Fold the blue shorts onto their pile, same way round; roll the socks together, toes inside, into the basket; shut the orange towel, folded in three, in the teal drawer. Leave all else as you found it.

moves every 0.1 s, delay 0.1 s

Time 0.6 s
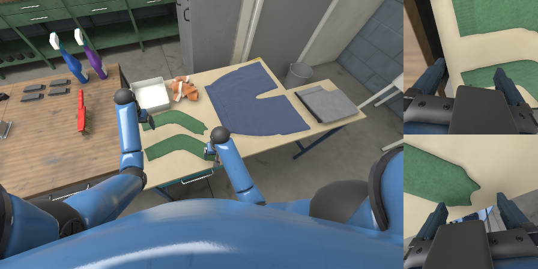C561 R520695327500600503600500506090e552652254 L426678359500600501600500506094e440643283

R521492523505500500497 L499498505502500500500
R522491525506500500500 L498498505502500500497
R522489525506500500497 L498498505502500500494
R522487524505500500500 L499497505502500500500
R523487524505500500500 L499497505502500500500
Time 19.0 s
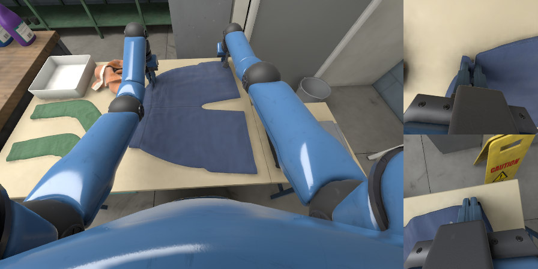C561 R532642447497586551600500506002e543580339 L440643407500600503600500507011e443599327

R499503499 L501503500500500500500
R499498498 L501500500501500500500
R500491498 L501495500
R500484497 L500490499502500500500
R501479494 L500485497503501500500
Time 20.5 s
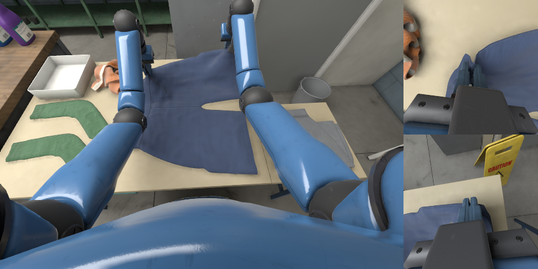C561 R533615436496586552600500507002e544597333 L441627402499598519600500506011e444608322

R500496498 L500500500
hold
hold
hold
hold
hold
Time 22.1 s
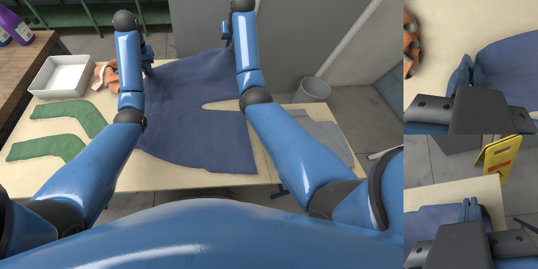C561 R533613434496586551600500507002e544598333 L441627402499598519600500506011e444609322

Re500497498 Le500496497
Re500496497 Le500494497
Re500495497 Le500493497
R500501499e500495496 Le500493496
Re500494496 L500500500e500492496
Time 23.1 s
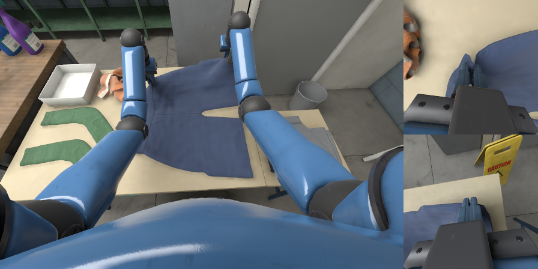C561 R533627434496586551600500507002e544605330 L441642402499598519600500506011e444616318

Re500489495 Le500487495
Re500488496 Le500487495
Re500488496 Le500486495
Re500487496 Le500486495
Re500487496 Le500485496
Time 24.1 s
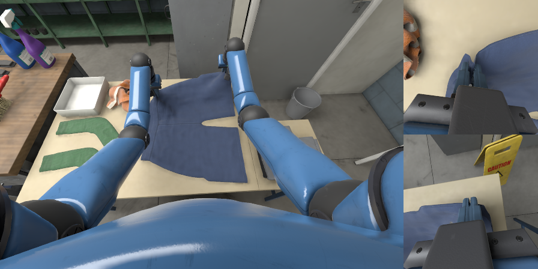C561 R533649434496586551600500507002e545612326 L441663402499598519600500506011e444622313

Re500484497 Le500483497
Re500483498 Le500482498
Re500482498 Le500482498
Re500482499 Le500482498
Re500482499 Le500482499
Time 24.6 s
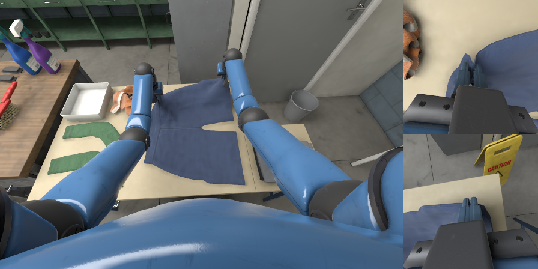C561 R533661434496586551600500507002e545613325 L441675402499598519600500506011e444623311

Re500483500 Le500483499
Re500486500 Le500486500
R500498500e500489500 Le500489500
Re500491500 L500498500e500491500
Re500492500 Le500492500
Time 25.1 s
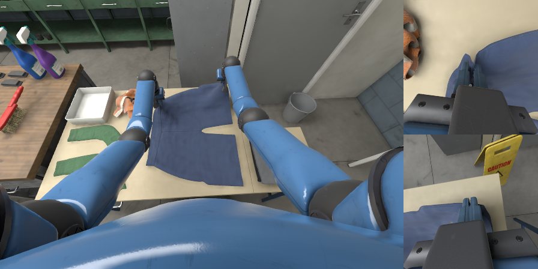C561 R533668434496586551600500507002e545613325 L441683402499598519600500506011e444623311

hold
Re500497500 Le500496500
hold
hold
hold
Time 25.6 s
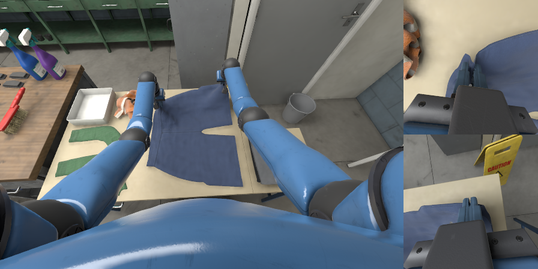C561 R533670434496586551600500507002e545612325 L441685403499598519600500506011e444622311

hold
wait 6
R501495497 L500497498
R501490495501500500500 L500494497
R501484492 L500491496501500500500
R501480488501500500500 L500489494502500501500
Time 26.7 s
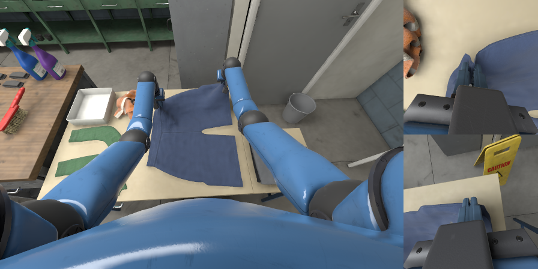C561 R533668433496585552600500507002e545614323 L441683402499598519600500506011e444623310

R502477485502501500500 L499487492502499501500
R502475483 L500487491502499500500
R502475481502500500500 L500487491502500500500
R502477481 L500487491502500500500
R502480480502500500500 L500488490503500501500
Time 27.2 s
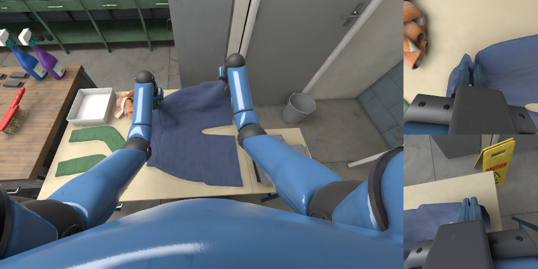C561 R534655424496583555600500506002e546624315 L441676397499597524600500506011e444629305

R502481479502500500500 L500489490503500501500
R502482478502500500500 L501490489503500500500
R502482478503500500500 L501489489504500500500
R502483477503500500500 L500490488505500500500
R502484475503500500500 L501491488505500501500
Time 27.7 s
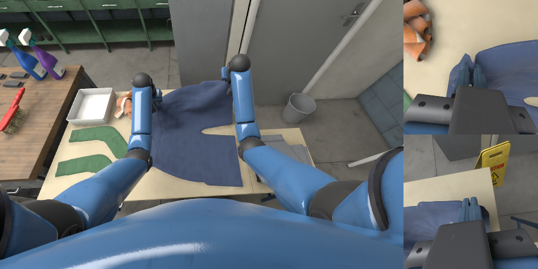C561 R535645412496581559600500506002e546632307 L441670392498595530600500506011e445635297

R502485474503500500500 L501491487504500501500
R503486473503500500500 L501491487504500500500
R503488475502500500500 L501493488504500500500
R502491478502500500500 L500494489504500500500
R501494484 L500496492
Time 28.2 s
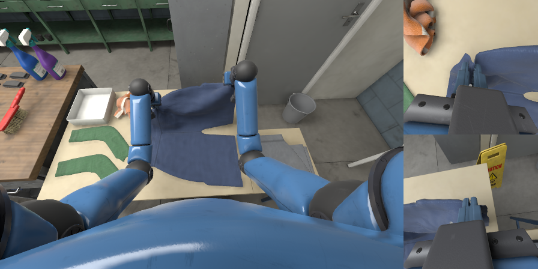C561 R536637398496577563600500506002e547639297 L442666385498592538600500506011e445640289

R500496489501500500500 L500497495502500500500
R500498494
R500500498
hold
hold
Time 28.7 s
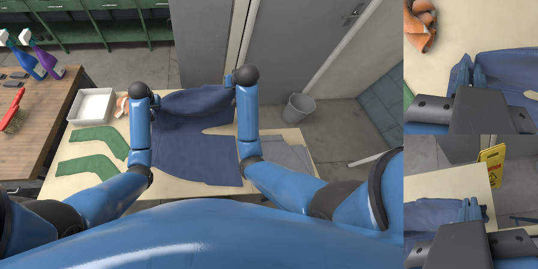C561 R536636394496576564600500506002e548641294 L442665383498591541600500506011e445642285

hold
L500499499
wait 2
B499500500
B490500500
B476500500
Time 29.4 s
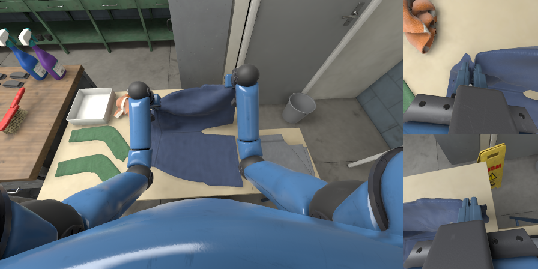C561 R536636394496576564600500506002e548641294 L442665383498591541600500506011e445642285

B461500500
B451500501
B445500501
B446500501
B454500500
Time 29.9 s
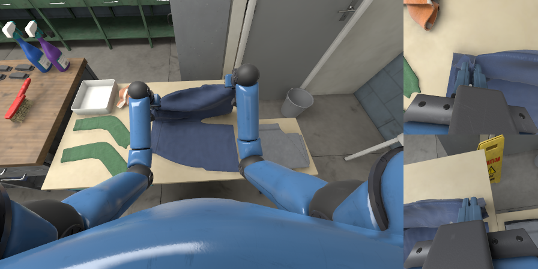C561 R536636394496576564600500506002e548641294 L442665383498591541600500506011e445642286

B466500500
B480500500
hold
hold
hold
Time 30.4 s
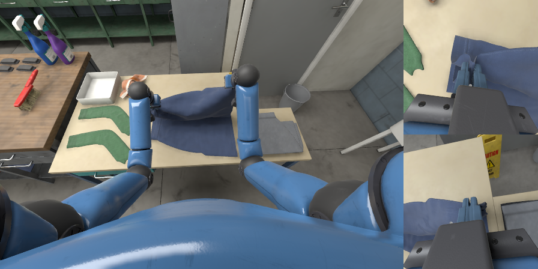C561 R536635394496576565600500506002e548641295 L442665383498591541600500506011e445642287

hold
hold
hold
hold
hold
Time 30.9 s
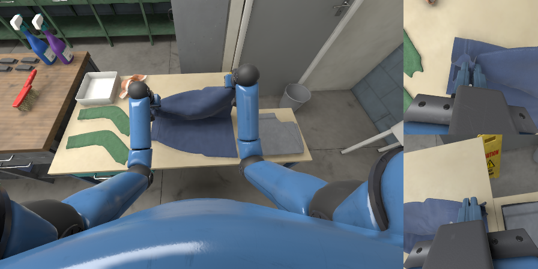C561 R536636394496576564600500506002e548641294 L442665383498591541600500506011e445642286

hold
hold
hold
hold
hold
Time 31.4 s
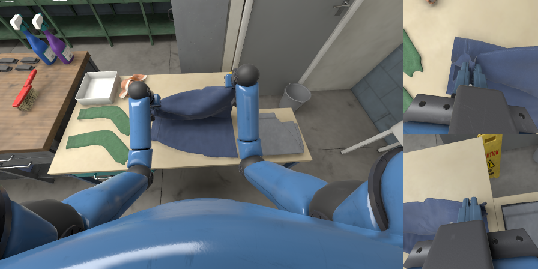C561 R536636394496577564600500506002e548641293 L442665383498591541600500506011e445642285

hold
hold
hold
R500499499502500500500 L500499499502500500500
R500498497503500500500 L500499499503500500500
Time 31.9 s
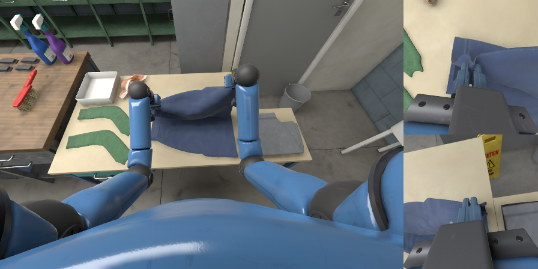C561 R536636394496576564600500506002e548641294 L442665383498591541600500506011e445642285

R500497495505499501500 L500499498505500500500
R500496495507499501500 L500498498507501501500
R500496493509499501500 L501498498509501501500
R500495493510498501500 L501497498510501500500
R500496492510498501500 L500498498510501500500
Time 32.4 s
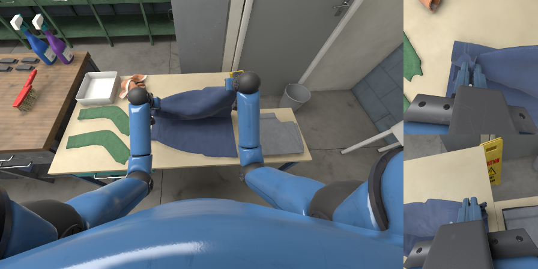C561 R536635391494569572600500508002e549644287 L442665382498586551600500505011e445645279

R500496492511499501500 L500498498510500501500
R500497492511499501500 L501498498510500501500
R500497491510498501500 L501498498510501501500
R500497491510498501500 L500498498510501500500
R500497491510498502500 L500497498510501500500
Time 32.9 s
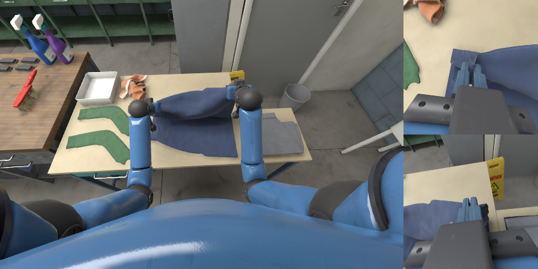C561 R536633387491553584599500511002e551649274 L442664381498575566600500504011e446649268

R501497491510499502500 L500498498510501501500
R501498490510499501500 L500498498510500501500
R500498490511499501500 L500498497510500500500
R500499490511500502500 L501499497510500500500
R500501489510500502500 L500500497510500500500
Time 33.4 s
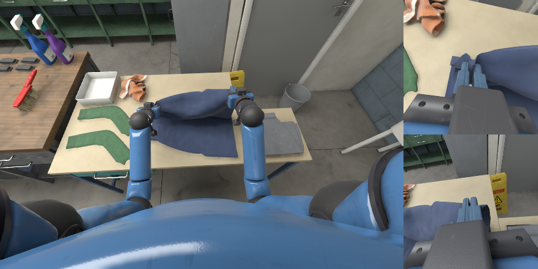C561 R536632382488536593599500513002e553651259 L442663380498561579600500502011e446651258

R500502489510500501500 L500500498511500500500
R500503489510500501500 L500500498511500500500
R501504488510499501500 L500500497510500501500
R501505488510499501500 L500501497510500501500
R501505488509500502500 L500501497510500500500
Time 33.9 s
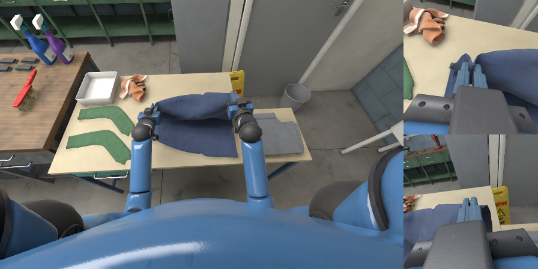C561 R536633376486517598599500514002e555652244 L442663379498545589600500502011e446652248

R500505489509500502500 L500501497510500500500
R500505490508500501500 L500501497508500500500
R500504492506500501500 L500501498506500500500
R500502495504500501500 L500500499504500500500
R500501498 L500500499502500500500
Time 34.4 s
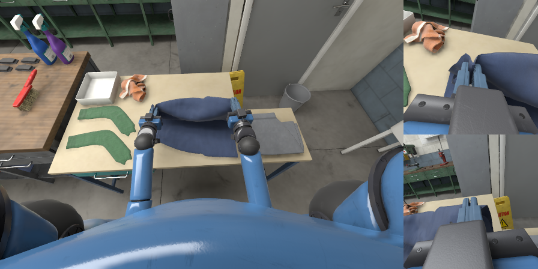C561 R537636370486501599599500514002e556650234 L442663378498529596600500502011e446652242

hold
L500500500
hold
hold
R500503493499500499500 L500501497
R501507486498499499500 L500503494
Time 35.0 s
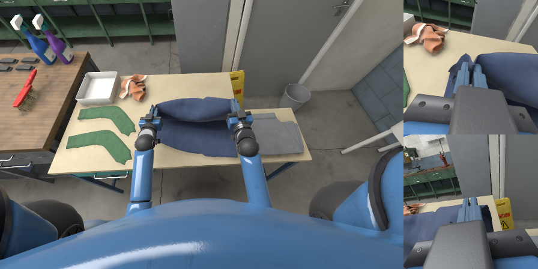C561 R537636369486500599599500514002e557650233 L442664377498528596600500502011e446652241

R501511479497499500500 L501505490
R502515474495500500500 L501507487499500500500
R502521470494499499500 L501510485498500500500
R502526468494499498500 L501512485
R502529469493499498500 L501513485499500500500
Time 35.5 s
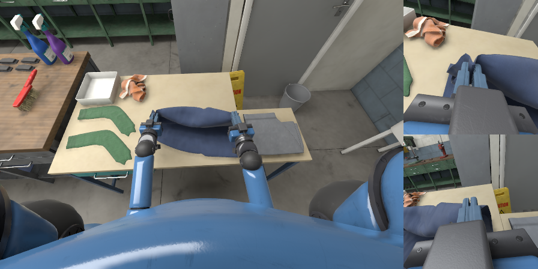C561 R537646356485509598599500515002e559647221 L443668371498530595600500502011e447652236

R502530471493499499500 L501513486498500500500
R502533473493499499500 L501514487498500500500
R501534476492499499500 L501515488498500500500
R501533480493500499500 L500515489
R501530484494500499500 L500513492499500500500
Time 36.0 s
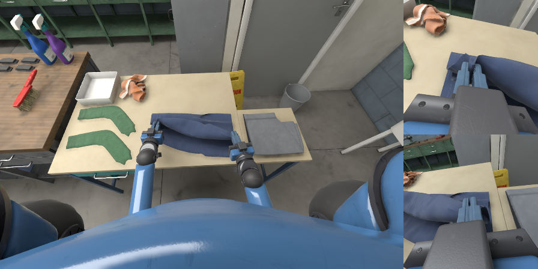C561 R538663341484523596599500517002e562641207 L443676364498533594600500502011e447651229

R501523488495499499500 L500511494
R501517492496499499500 L500507496499500500500
R500508496 L500503498
hold
hold
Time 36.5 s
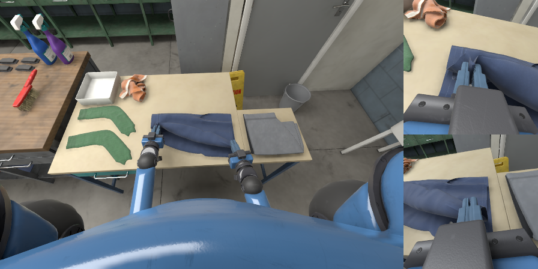C561 R539673336483529594598500518002e562639204 L443680361498534594600500502011e447650227

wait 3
R499495503 L500498501
R499489507 L500495503499499500500
R499482512500501500500 L499492506
R499477516 L499490508499500500500
R498473519499501500500 L499489510498500500500
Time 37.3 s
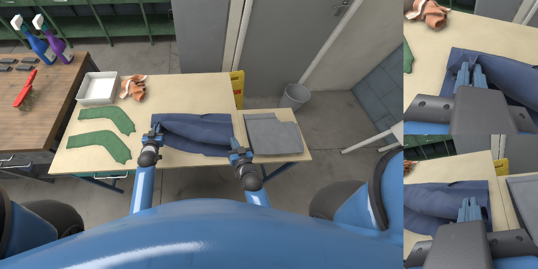C561 R538670338483529594598500517002e562640206 L443679363498535594600500503011e447651228

R498470522 L499488512
R498470525 L499488513499500500500
R498472526500501500500 L499488513498500500500
R498474526 L499488513498500500500
R498477526 L499490513498500500500
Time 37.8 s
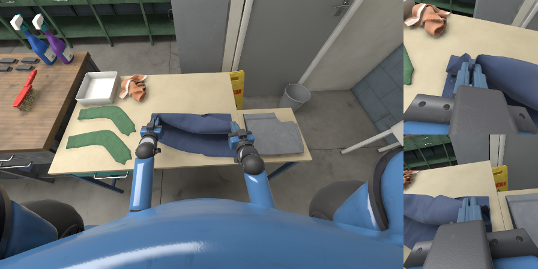C561 R537653352485530594599500516002e560646218 L443672369498538593600500502011e447651235

R499479528500501500500 L499491514498500500500
R499480529499501500500 L499491515
R498483529 L499492515498499500500
R498485530499501500500 L499492515
R498486531 L499492516498500500500
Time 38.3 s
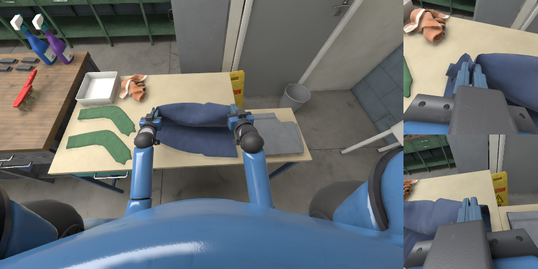C561 R536641368486531594599500514002e556651238 L442667377497541591600500503011e446652244

R498486532 L499493516
R498487533499501500500 L499493517498500500500
R498488534 L499494518
R498490535499500500500 L498494518498500499500
R498491535499500500500 L498495518
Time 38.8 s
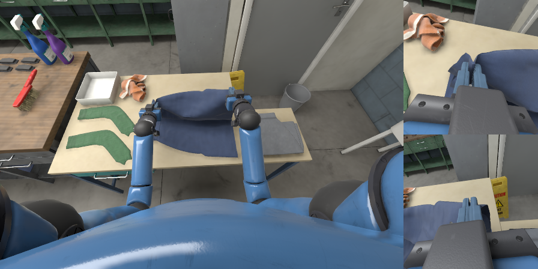C561 R535634386488533594599500513002e553651260 L442663387497544590600501503011e446651256

R498493532 L499495517499500500500
R498495528499501500500 L499496514498500500500
R499496522 L499497511
R499497515 L499498507
R500498506 L500499503
